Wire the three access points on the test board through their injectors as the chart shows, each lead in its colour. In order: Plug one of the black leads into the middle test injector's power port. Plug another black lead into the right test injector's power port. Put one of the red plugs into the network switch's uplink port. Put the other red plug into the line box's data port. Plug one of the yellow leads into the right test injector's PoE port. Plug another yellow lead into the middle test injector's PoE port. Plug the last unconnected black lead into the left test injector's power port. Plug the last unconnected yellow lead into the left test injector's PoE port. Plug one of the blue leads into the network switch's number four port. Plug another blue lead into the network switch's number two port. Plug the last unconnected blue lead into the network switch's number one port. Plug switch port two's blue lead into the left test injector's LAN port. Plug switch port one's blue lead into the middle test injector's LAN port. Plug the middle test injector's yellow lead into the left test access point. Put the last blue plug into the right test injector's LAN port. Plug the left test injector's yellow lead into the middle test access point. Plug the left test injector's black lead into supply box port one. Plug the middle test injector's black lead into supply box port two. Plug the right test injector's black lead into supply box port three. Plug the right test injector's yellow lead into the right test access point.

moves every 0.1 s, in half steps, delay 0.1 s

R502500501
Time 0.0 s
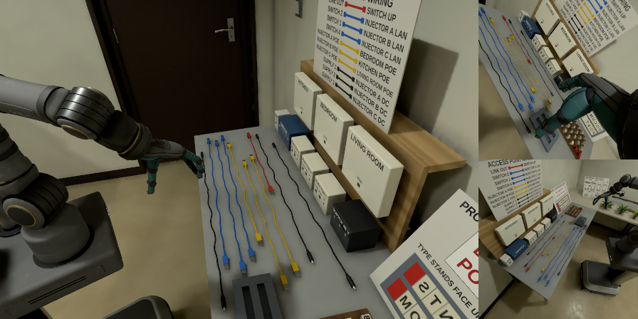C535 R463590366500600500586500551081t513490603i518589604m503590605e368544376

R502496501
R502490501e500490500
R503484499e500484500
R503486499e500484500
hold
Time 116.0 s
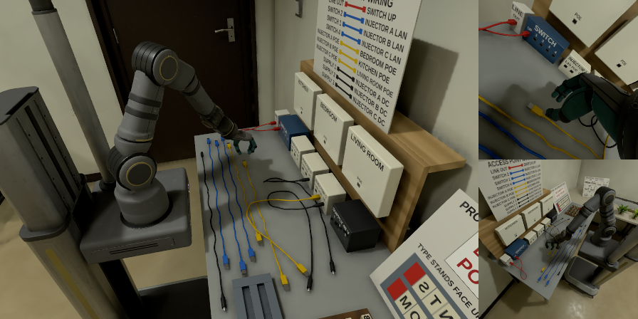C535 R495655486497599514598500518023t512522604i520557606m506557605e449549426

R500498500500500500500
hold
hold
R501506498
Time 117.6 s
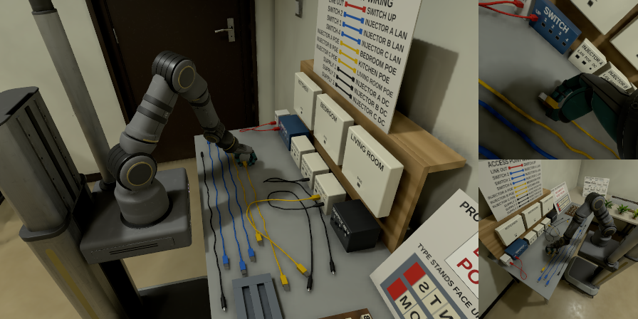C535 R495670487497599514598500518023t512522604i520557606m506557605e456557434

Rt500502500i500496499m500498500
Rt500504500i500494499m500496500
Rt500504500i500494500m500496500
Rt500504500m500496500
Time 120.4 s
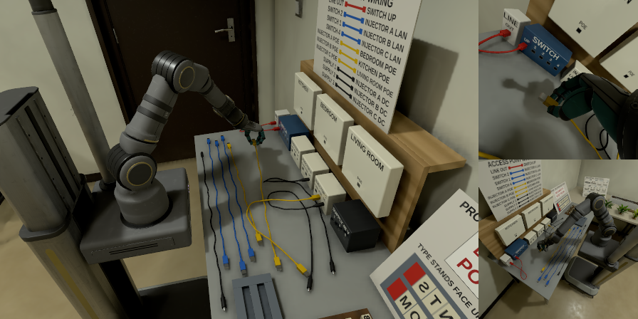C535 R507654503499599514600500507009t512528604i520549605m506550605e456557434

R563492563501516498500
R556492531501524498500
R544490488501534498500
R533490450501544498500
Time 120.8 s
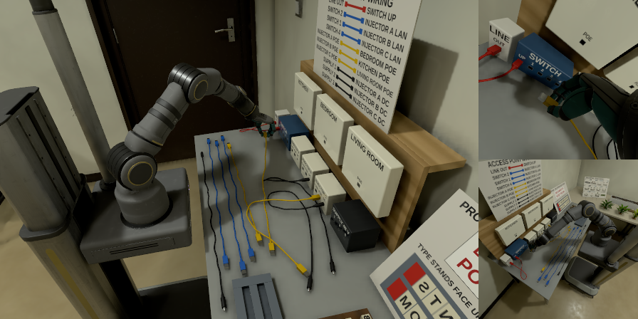C535 R518653513500599513600500495009t512528604i520549605m506550605e462568441

R526492421501552498500
R522496409501554498500
R522498404500556500500
R520498403500554500500
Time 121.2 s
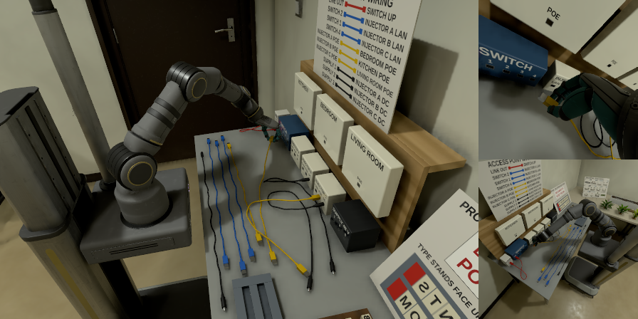C535 R523652499505599513593500464009t512528604i520549605m506550605e462567440

R520498403500554500500e507488479
R520498403500554500500
R522498404500556500500
R522500404497556501500
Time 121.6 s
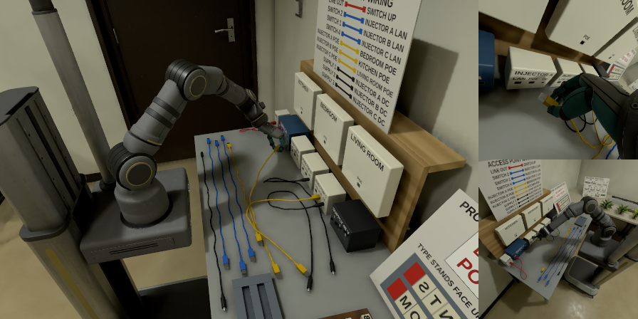C535 R526651482510599511576500435009t512528604i520549605m506550605e463564437

R521504406497554501500
R522508409499554502500
R521514418500552500500
R520522431500548500500
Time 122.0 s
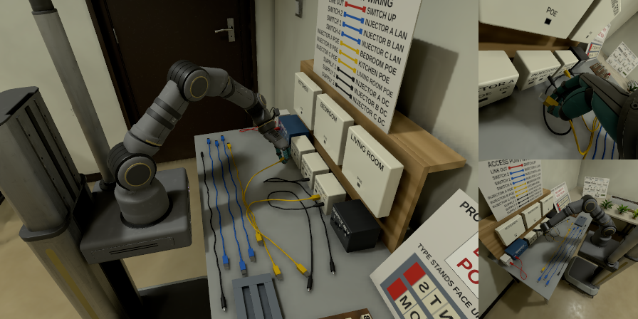C535 R530652465512599507549500413009t512528604i520549605m506550605e465564434

R524530454498540499500
R526536474500532500500
R527536488500526500500
R525534496500518500500
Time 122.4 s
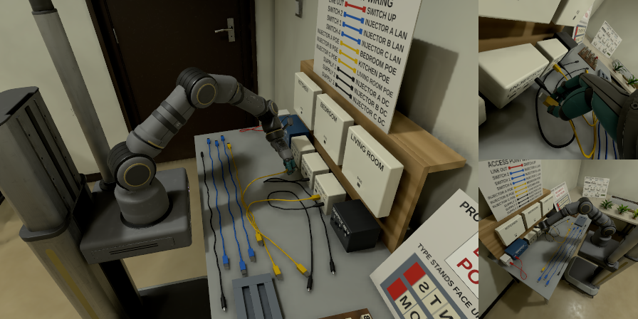C535 R534658457514599504526500403009t512528604i520549605m506550605e469569434

R518524501500512500500
R512516502500506500500
hold
R503502499
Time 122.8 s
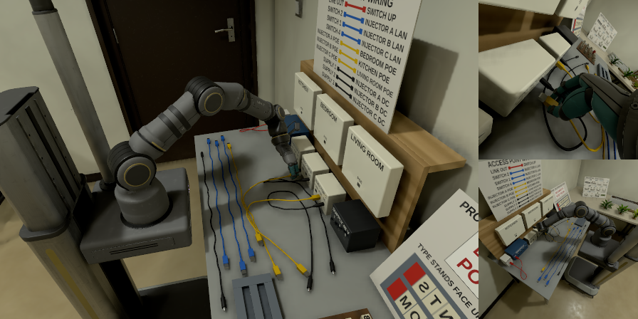C535 R537662457514599502519500402009t512528604i520549605m506550605e473576436

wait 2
R503498499500502500500t502515496i498492498m499494498
R505500498500506500500t502513496i498493498m499495498
R509500500500510500500t502511497i498494498
R512500500500510500500t502510497m500495498
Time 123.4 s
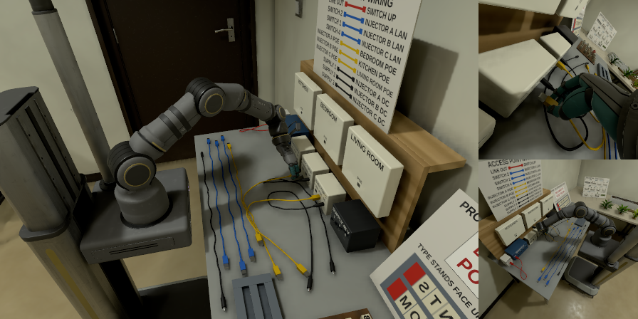C535 R538663457514599502517500402010t512528604i520550606m505550605e473577437

R512500500500508500500i499494498
R512498500t501509497m500496498
R509498500
R511498501i499495498
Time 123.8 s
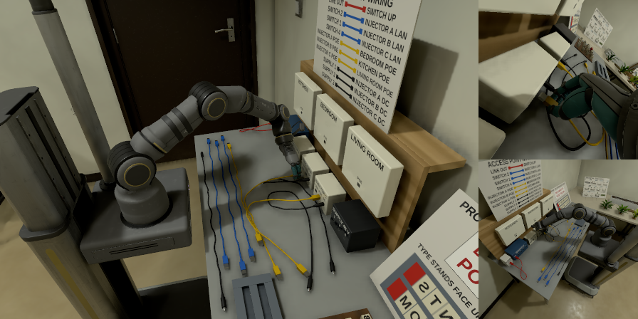C535 R540663457514599501512499401010t513527604i520550605m505550605e475580437

R509498500t500509498m500497499
R510500499
R507500499
R507498499
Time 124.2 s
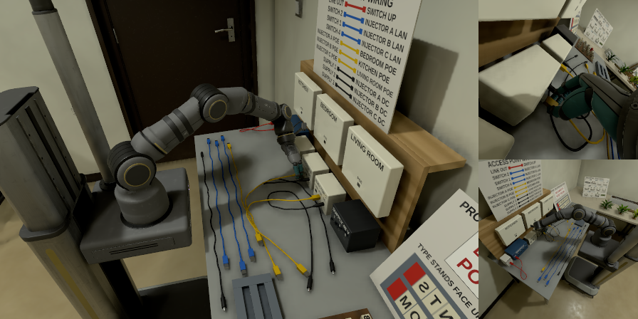C535 R541663458514599501512499401011t512527605i519550605m505550605e475582438

R507498499
R507498499
R507498499
R509498500
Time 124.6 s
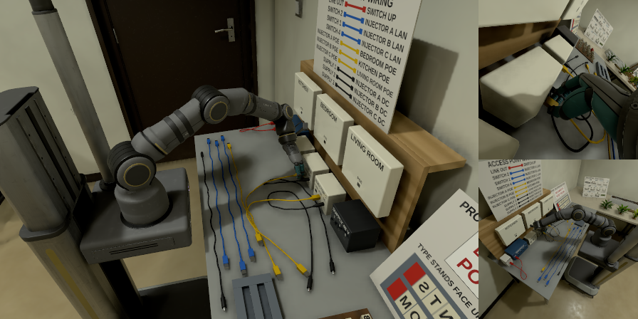C535 R543663458514599501512499401010t511527605i519549605m506550605e476583438

hold
R501500498
hold
R498500499t504508497i500496499
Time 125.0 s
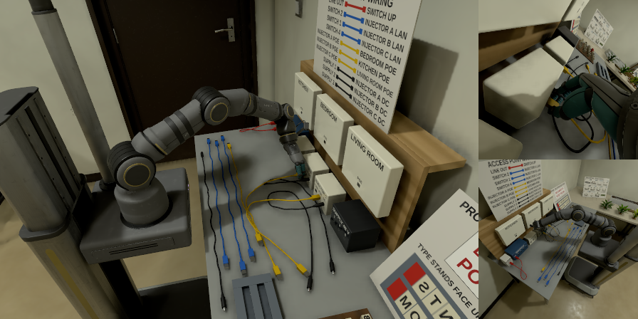C535 R543662458514599501512499401010t510527605i519549605m506551605e476584438

hold
hold
R501498498
Rt502514496i499493498m500494498
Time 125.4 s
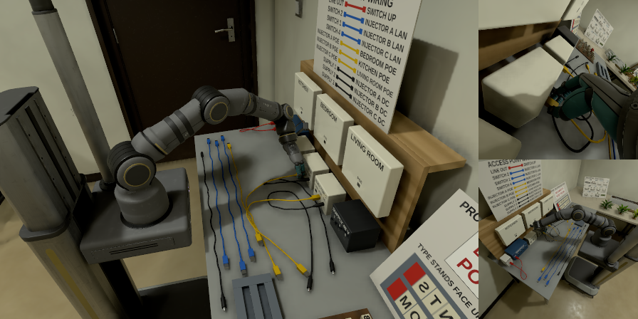C535 R543663458514599501512499401011t512527604i520550605m506550605e476583438

R500500500t504526489i498486495m499488494
Rt507538477i496480490m498482489
Rt507540475i495479489m498481488
R502500501i495478489m498480489
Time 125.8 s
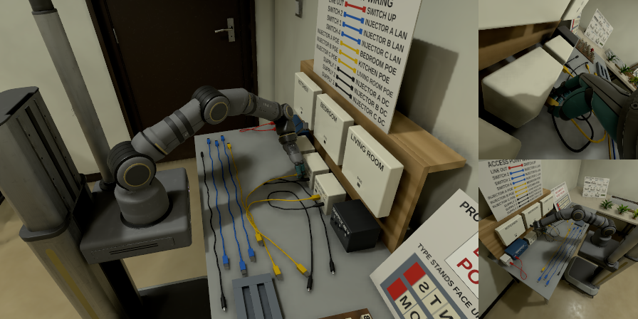C535 R543663458514599501512499401008t512528604i521549605m506550605e476583438

hold
hold
R503500502m499480488
R505500503
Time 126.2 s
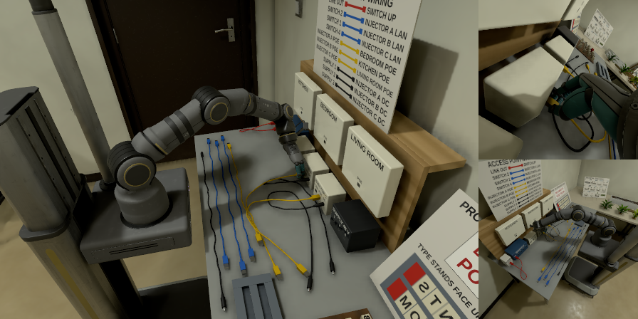C535 R543663458514599501512499401008t511529604i519549605m505550605e476584438

R508500502
R510498503
R511500504
R511500504
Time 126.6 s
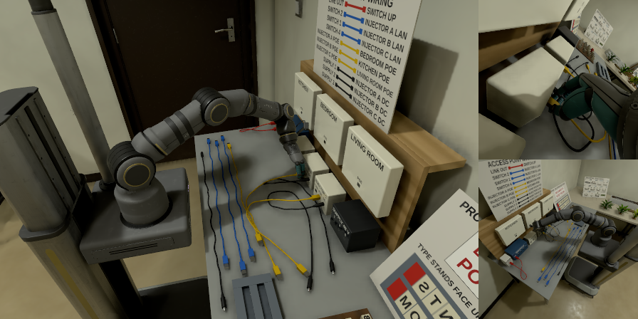C535 R543663458514599501512499401008t511529603i519550606m504550605e476585438

R511500504
R513500505
R515500506
R517500507
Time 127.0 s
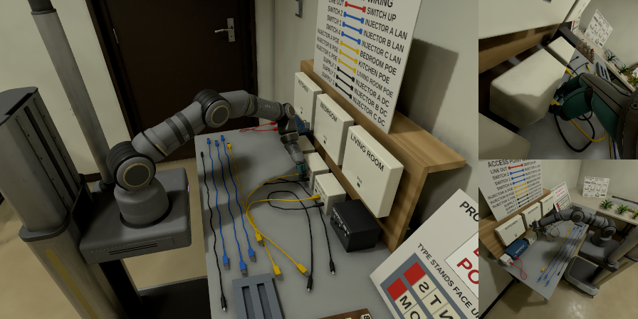C535 R544663459514599501512499401008t510529603i518550606m504550605e476586439

R517500507
R517500510
R519500511
R517500510
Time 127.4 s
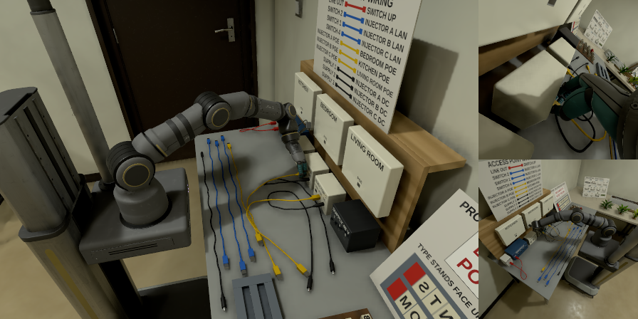C535 R545663459513599500511499401008t510530603i518550606m504550605e477588439

hold
hold
hold
R508500507
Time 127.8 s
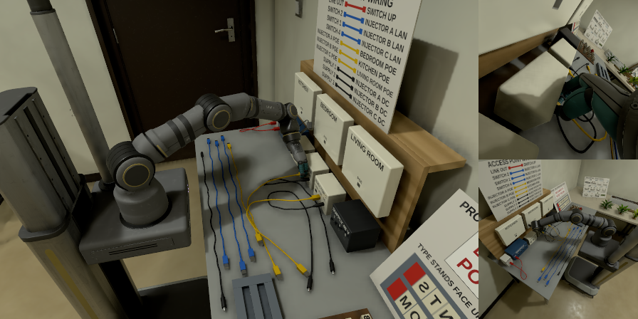C535 R546663459513599500511499401008t509531603i518550606m504551605e477590439

R503500504
R498500499
R497500498
R497500498
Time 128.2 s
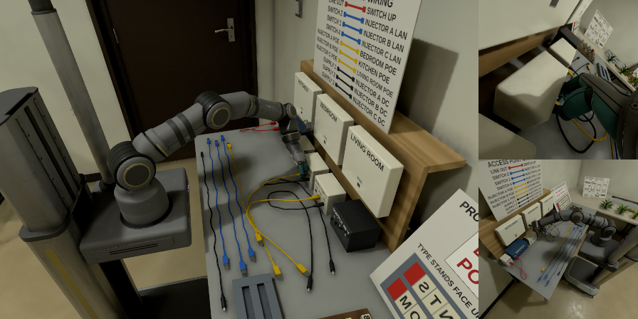C535 R546663459514599501512499401008t510530603i518550606m504551605e477588439

hold
hold
hold
R498498499
hold
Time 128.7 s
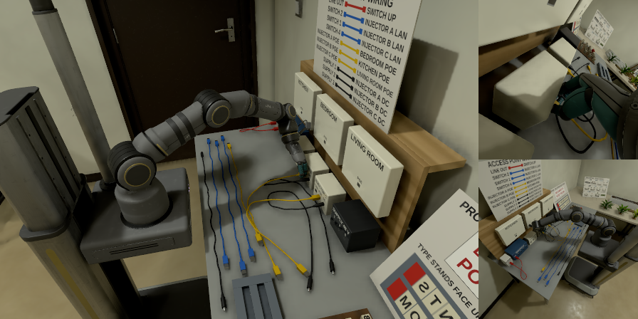C535 R545663459514599501512499401008t511530603i519550606m505551605e476586439

hold
Rt505530484i498482492m500484492
Rt501511496i500494498m500494498
R498498499t500499500i499501500m499500500
Rt499499500i498501500m497501500
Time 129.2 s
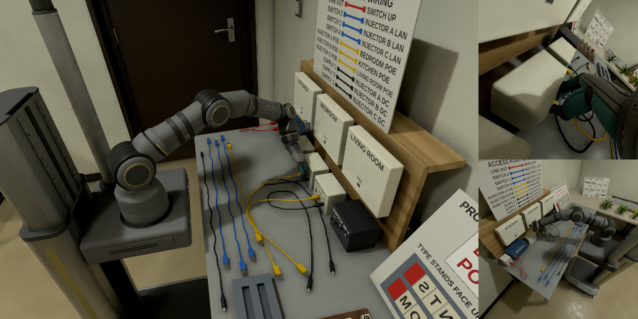C535 R545663459514599501512499401009t512529604i521550606m507551606e476586439

Rt499499500i499502500m499502500
Rt499499499i499502499m499502499
Rt500496499i499504499m499504499
Rt501496500m500504499
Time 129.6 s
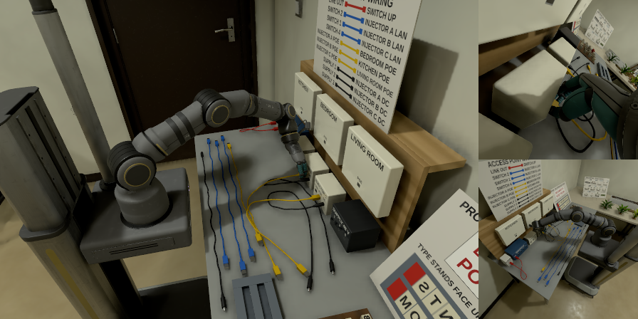C535 R545663459514599501512499401014t511527603i519553606m505554605e476586439

Rt501497501i501502500m501504500
Rm501504500
Rm501503501
hold
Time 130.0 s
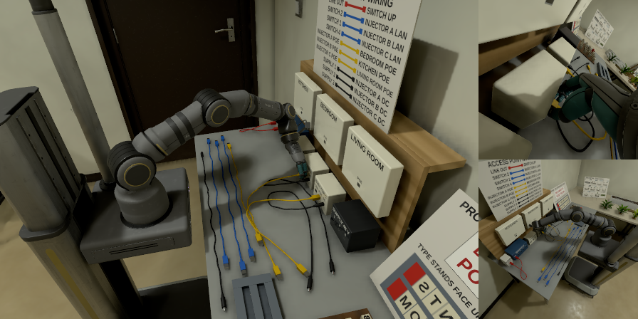C535 R545663459514599501512499401021t512523604i520556605m505558605e476586439

Rt501500500
hold
hold
R499496497m500499500
R497488498
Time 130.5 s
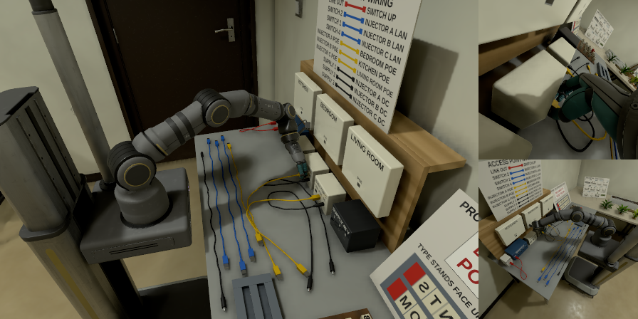C535 R545663459514599501512499401021t513523604i520556605m506559605e476586439

R489476496
R478462494m500498500
R464446491m500498500
R449436489m500498500
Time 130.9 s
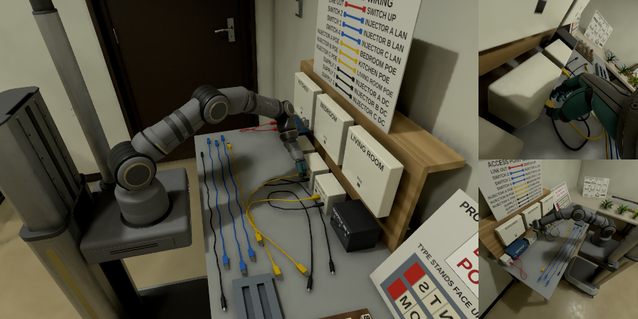C535 R543659458514599501512500401021t513523604i520556605m506558605e475582438

R439432486
R439438486
R451454489
R467470493
